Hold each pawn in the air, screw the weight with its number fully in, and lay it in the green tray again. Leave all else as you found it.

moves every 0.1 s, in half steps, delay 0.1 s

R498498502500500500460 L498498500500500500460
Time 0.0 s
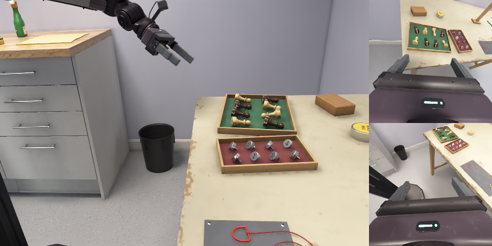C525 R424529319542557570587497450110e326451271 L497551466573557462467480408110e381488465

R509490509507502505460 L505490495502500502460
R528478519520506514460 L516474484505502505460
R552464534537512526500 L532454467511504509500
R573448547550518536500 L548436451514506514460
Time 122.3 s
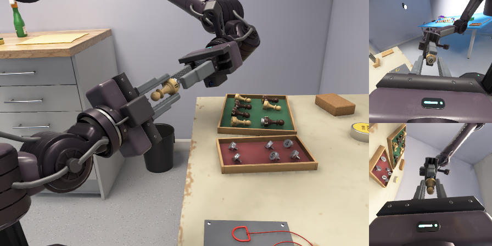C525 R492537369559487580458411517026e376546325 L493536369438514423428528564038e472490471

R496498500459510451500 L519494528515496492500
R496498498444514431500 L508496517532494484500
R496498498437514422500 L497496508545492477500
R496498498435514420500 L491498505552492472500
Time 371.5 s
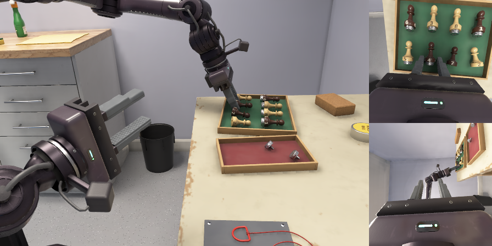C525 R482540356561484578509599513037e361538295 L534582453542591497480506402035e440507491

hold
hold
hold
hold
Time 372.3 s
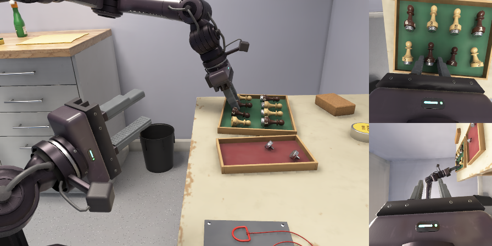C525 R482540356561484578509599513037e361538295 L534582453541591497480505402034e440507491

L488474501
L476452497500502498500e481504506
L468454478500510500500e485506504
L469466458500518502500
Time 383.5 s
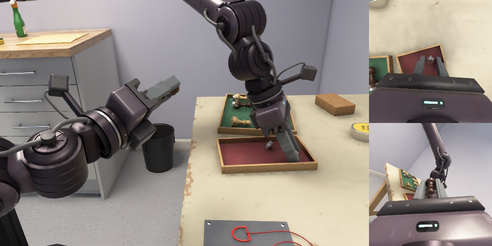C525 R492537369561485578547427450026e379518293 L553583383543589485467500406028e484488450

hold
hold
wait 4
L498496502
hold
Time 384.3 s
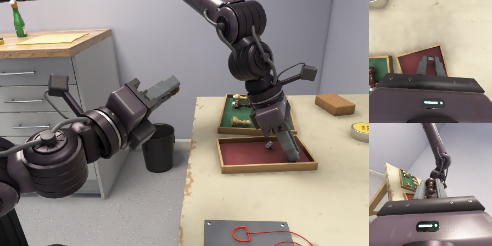C525 R492537369561485578547427450026e379518293 L553583383543589485467500406018e484488450

hold
hold
L496474500500502500500
L490450499498506500500
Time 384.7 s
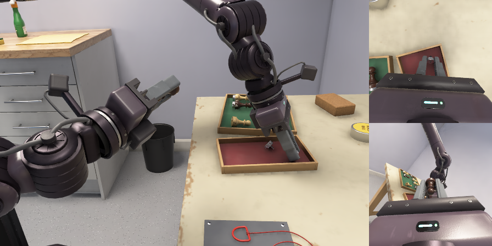C525 R492537369561485578547427450026e379518293 L553582383543589485466501406018e484488450

L468440498492526497500
L444440495486548496500
L428438492480566496500
L417436490477578493500
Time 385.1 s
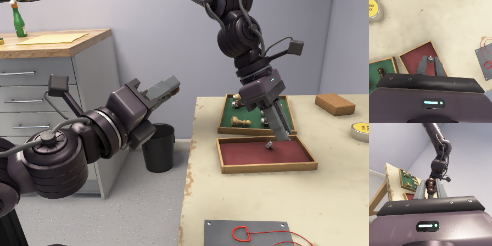C525 R492537369560485578547427450026e379518293 L545569382539586468443495418018e478487462

L413438488477582493500
L413438488477584493500
L413438488476584495500
L411438488474584495500
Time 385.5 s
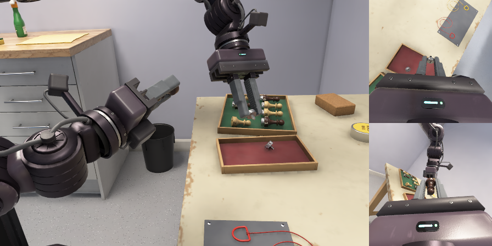C525 R492537369561485578546427450026e379518293 L526556380513577437406489467018e466491477

L411438488474584495500
L413438490476582495500
L413438488476580495500
L417444486478576495500
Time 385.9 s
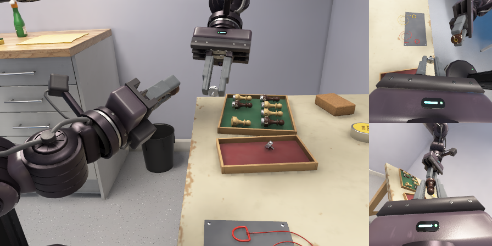C525 R492537369561485578547427450026e379518293 L508542378473564428405494530018e466490478

L437460487484554496500
L459478485492530499500
L477492489
L487498492500504500500
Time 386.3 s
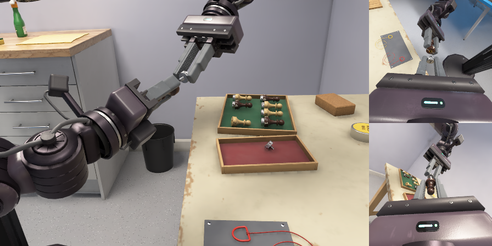C525 R492537369561485578547427450026e379518293 L497535375451558435420500560018e472488471

L493498495
hold
hold
hold
hold
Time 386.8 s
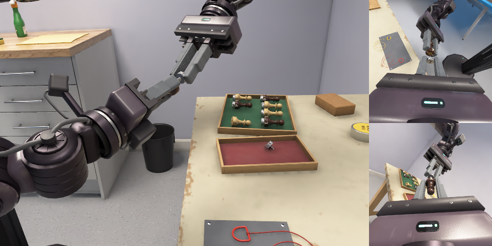C525 R492537369561485578547427450026e379518293 L496535374450558436421500561018e472488471

L493502493498500502500
L491506487496500502500
L491506487
L491502493
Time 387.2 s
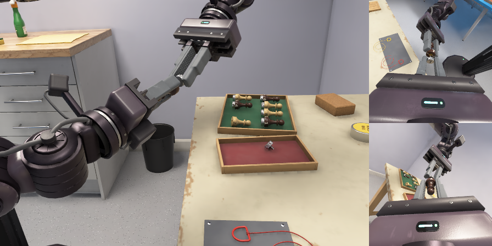C525 R492537369561485578547427450026e379518293 L495537372450557435421500561018e472488471

L493498495
L493498495
hold
R496498502505498507500 L494498497
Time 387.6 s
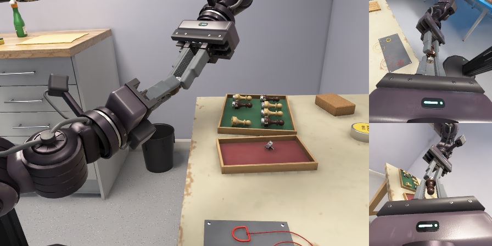C525 R492537369561485578547427450026e379518293 L494537371450557435421500561018e472488471

R498498502530492538500 L494498497
R498498502556488571500 L494498497
R498498504568486587500
R498496504570484591500
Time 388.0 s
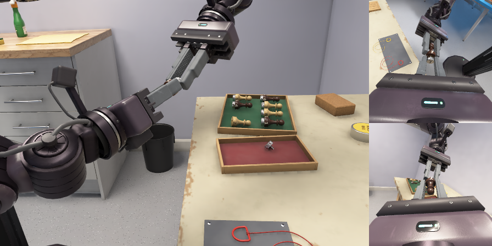C525 R492537369561485578570465438026e377521293 L494537371450557435421500561018e472488471

R498496502572484591500
R498498502572486591500
R498498504572486589500
R498498504572486589500
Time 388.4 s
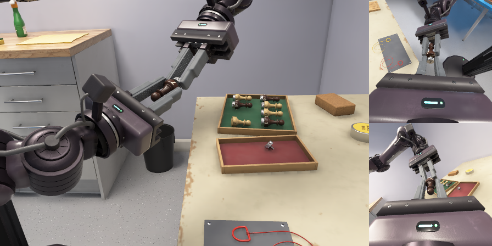C525 R492537369562486577572549451026e374529295 L494537371450557435421500561018e472488471

R498498504572484591500
R498498504570484591500
R498498504570484589500
R498498504572484589500 L496498498
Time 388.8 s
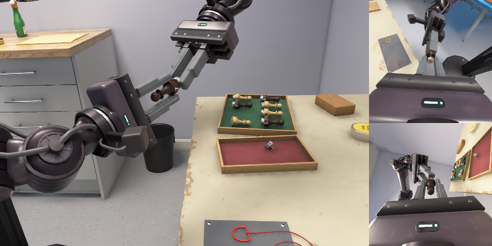C525 R492537369562487577521598499026e372536300 L494537371450557435421500561018e472488471

R498498504572484591500
R498496504570486591500
R498496504570486589500
R498498504572484589500
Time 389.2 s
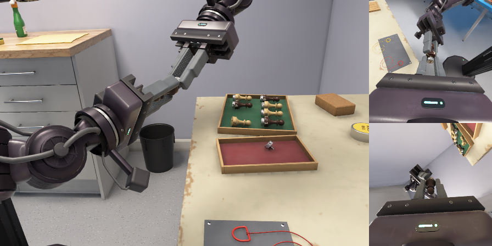C525 R492537369562489578454575547026e371541306 L494537371450557435421500561018e472488471

R498498504572484591500
R498496504572486591500
R498496504572486589500
R498496502572486589500
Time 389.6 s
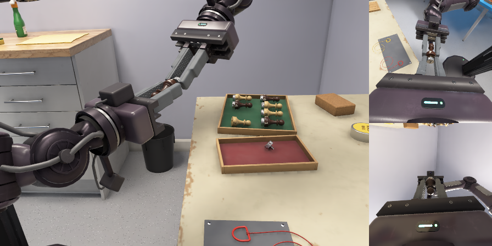C525 R492537369561489579421498561026e373545314 L494537371450557435421500561018e472488470

R498498502572486591500
R500498502570486589500
R500498502570486589500 L498500500
R498498502567486584500e512500520 L500498504
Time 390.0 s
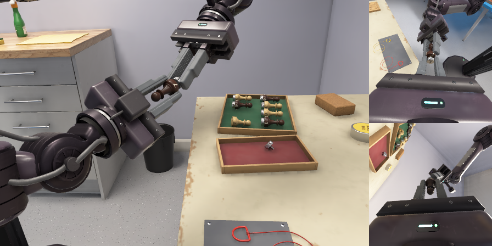C525 R492537369560488579444423530026e375547322 L494537371450557435421500561018e473488470

R498498502542492553500 L499498506
R498498500514498518500 L501496506
R496498498
hold
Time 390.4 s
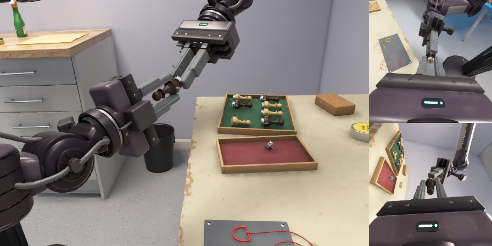C525 R492537370560487579472404505026e377547325 L494537372450557435421500561018e472488471

hold
L496498500
hold
hold
hold
L496498500
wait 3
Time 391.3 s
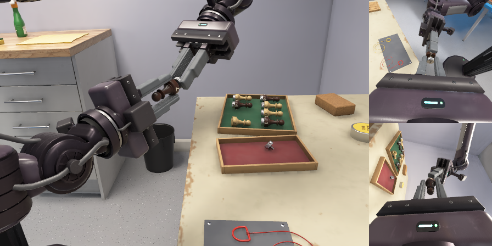C525 R492537369560487579472404505026e376547325 L494537371450557435421500561018e472488471

hold
L498498502500500500512
hold
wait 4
R496496502484504478500 L498496502508488521500
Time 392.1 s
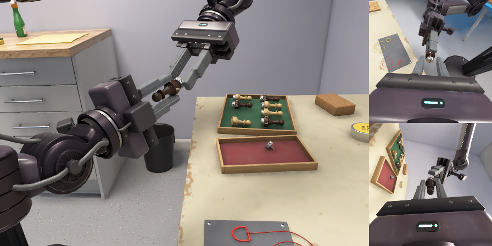C525 R492537369560487579472404506026e376547325 L494537371450557435421500561030e472488471

R496496502456510443500 L498496502521464561500
R498498500437512420500 L498498502530450588500
R498498500432514413500 L498498502533452596500
R498498500435514418500 L498498500533460594500
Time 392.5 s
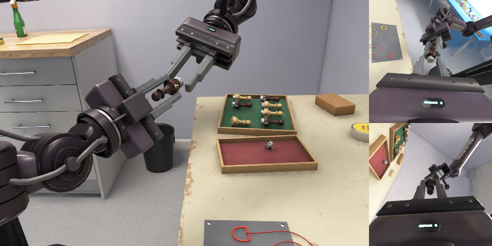C525 R492537369560487579441426533026e375547321 L494537372445545430417460539030e472489471

R496498500440512425500 L496498500534468589500
R496498500446512429500 L496496500533474582500
R496498500448512431500 L498496500533480578500
R496498500446512431500 L496498502537482577500
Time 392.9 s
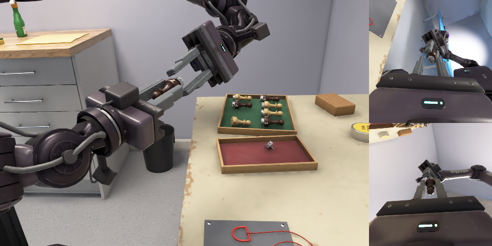C525 R492537369560488579420492560026e373545314 L494536371440524424458409505030e471490472

R498496500444512429500 L496498500543484578500
R496498500439514420500 L496498502555484583500
R496496500434514414500 L498498502564484586500
R496498500430516411500 L498496500568484587500
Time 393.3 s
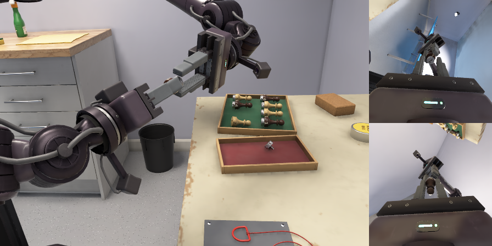C525 R492537369561488578441560555026e372542308 L494536372439513422518406470030e471490473

R496498500430516411500 L498498500568484587500
R498498502430514411500 L496500500568484589500
R498496502430514409500 L496498500568486589500
R496496500432514409500 L498496500568486587500
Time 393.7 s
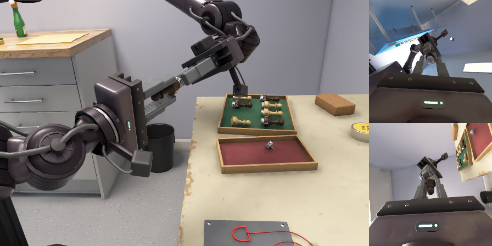C525 R492537369562488577504599512026e372537301 L494536371439513422571463439030e470490473

R496498500432516411500 L498498500568484587500
R496498502430516411500 L496498502568484589500
R496498500430516411500 L496498502568486589500
R498498500430514409500 L496498500570486589500
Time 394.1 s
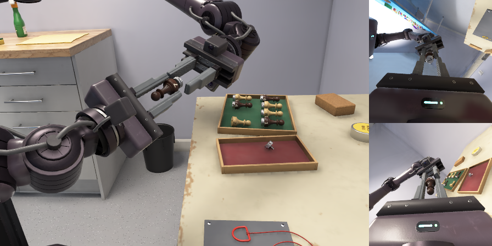C525 R492537369562486577563567461026e373530296 L494536371439513422574546451030e470490473

R498498500430514411500 L498498500570484591500
R496498502430514411500 L498498500570484591500
R496498502430514411500 L496498502567486584500
R496498502432514409500 L496498500554488569500
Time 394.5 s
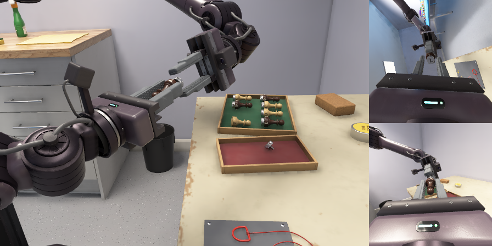C525 R492537369561486578576486437026e377523293 L495536372439513422524597498030e470490473

R496498500441512421500 L496498500537492549482
R498498500467508456500 L498498502519496524500
R498498500489504487500
L496498500500500500500
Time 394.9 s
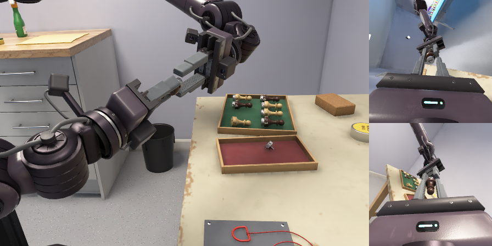C525 R492537369560485578547427450026e380517293 L494536372439514422486595528027e471490473

hold
hold
R498498502509498513500 L496498500491502489500
R498498502535492546500 L496498500463508453500
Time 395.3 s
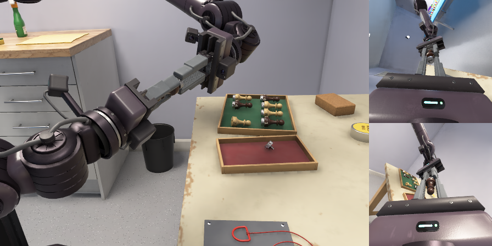C525 R492537369561485578546427450026e380517292 L494536372439514422486595528019e471490473

R496498502560486575500 L496498500441512423500
R496498500570484587500 L496496498432514411500
R496498502570486589500 L496496498430516409500
R498498502570486589500 L496498498430516409500
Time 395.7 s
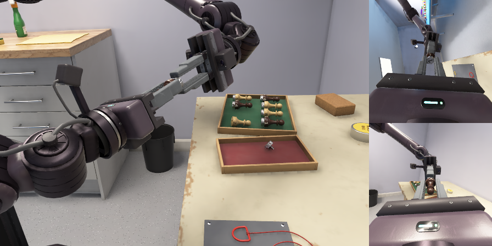C525 R492537369561485578575480437026e377523293 L494536372439513422534593489019e470490473

R498498502570484589500 L496498498430514409500
R498498502570484589500 L496498498430514409500
R498498502570484591500 L496498498430514409500
R498498502570484591500 L496498498430514409500
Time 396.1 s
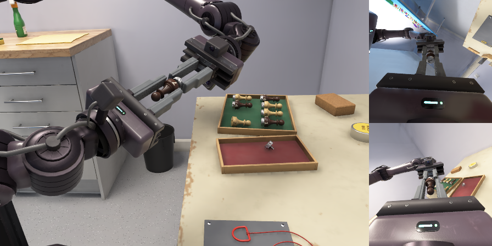C525 R492537369562486577566562458026e373530296 L494536371439513422577534446019e471490473

R498500502568486589500 L496498500432514409500
R498498504568486589500 L496498500432514409500
R498498502570486589500 L496496500430516409500
R498498502570486589500 L496498498430516409500
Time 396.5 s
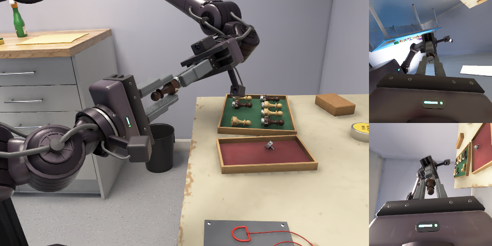C525 R492537369562487577509599509026e372537301 L494536371439513422564450442019e470490473

R498500502570484589500 L496498498430516411500
R498498502570484589500 L496498500430516409500
R498498502568484589500 L496498500430514409500
R498498502568484589500 L496500500430514409500
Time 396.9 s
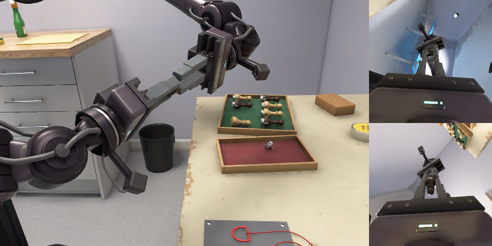C525 R492537369562488578445564554026e372542308 L494536371439513422504402480019e471490473

R498498502570484589500 L496500500430516409500
R498498502570486589500 L496498500432516409500
R498498500570486589500 L496498500432516409500
R496498500570484589500 L496498500430516409500
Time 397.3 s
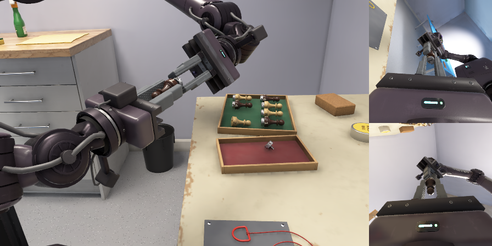C525 R492537369561488579421482558026e373546316 L494536371439513422442426533019e471490473

R498498500570484589500 L496500500430516409500
R498498500570486589500 L496498500430516409500
R496498502561488578500 L494498499439514422500
R496498502533492544500 L494498499465508456500
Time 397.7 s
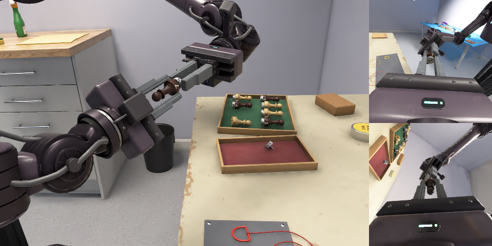C525 R492537369560487579454413520026e376547324 L494536371439513422422504562019e471490473

R498498500511498513500
R498498500
hold
L496498500500500500512
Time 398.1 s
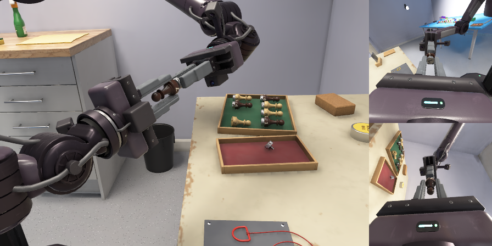C525 R492537369560487579472404505026e376548326 L494536371439513422427528562019e471490473

L496498500
hold
hold
hold
hold
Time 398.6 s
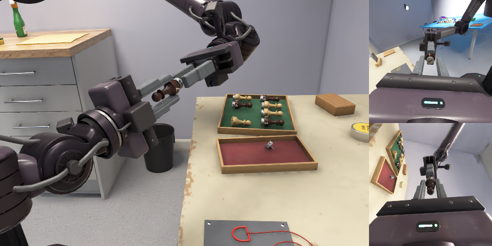C525 R492537369560487579472404505026e376548326 L494536371439513422427528562031e471490473

R496498500491502489500 L498498502509498511500
R496498500463508453500 L498498502535492546500
R498498500439512422500 L498498500560486575500
R498496500432514413500 L496498500568484587500
